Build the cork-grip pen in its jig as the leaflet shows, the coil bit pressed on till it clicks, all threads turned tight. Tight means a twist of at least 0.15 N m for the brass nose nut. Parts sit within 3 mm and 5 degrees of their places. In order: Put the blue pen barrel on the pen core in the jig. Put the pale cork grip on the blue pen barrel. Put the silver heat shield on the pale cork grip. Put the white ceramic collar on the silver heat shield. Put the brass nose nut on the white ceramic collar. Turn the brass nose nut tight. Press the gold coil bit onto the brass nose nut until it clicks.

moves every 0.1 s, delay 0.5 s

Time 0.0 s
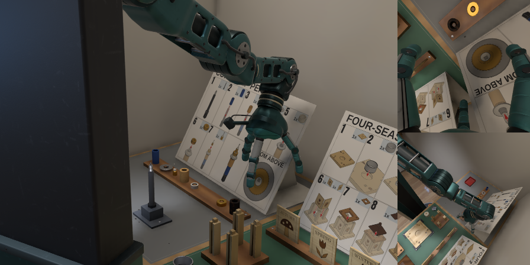C522 R538662597500600500549500587148t500416653i573542653m427542653e510579563

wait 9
R499500500500502500500
R495501499498511500500t500506500i495497500m505497500
R489501499496521500500t500512500i490494500m510494500
R481499504495527501500i490494500m510494500
R472497510494528502500t500509500i491495500m509495500
R464493517493528501500t500506500i491495500m509495500
R458490521492527501500t500505500i491495500m509495500
R456488521491527501500t500505500i491495500m509495500
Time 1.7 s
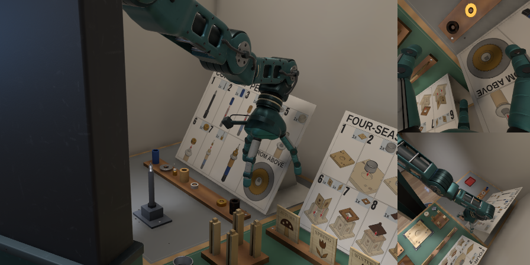C522 R536662597500600498558501582145t500419653i570540653m430540653e510579564

R459487520491527501500t500507500i491495500m509495500
R466488515490526500500t500508500i490495500m510494500
R475489510490526499500t500508500i490494500m510494500
R487491504491527499500t500508500i490494500m510494500
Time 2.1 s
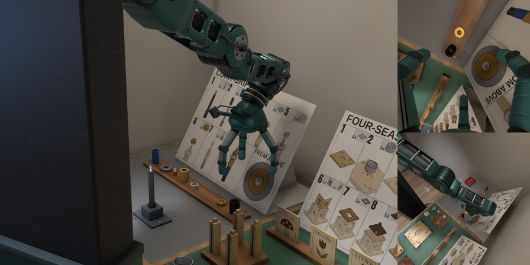C522 R524660602497599489585508552118t500431653i558533653m442533653e509576567

R496494497492528498500t500508499i490494495m510494495
R506494490494529497500t500508499i490494490m510494490
R513493485495529496500t500508500i490494487m510494487
R521491479496529495500t500511496i490494488m510494488
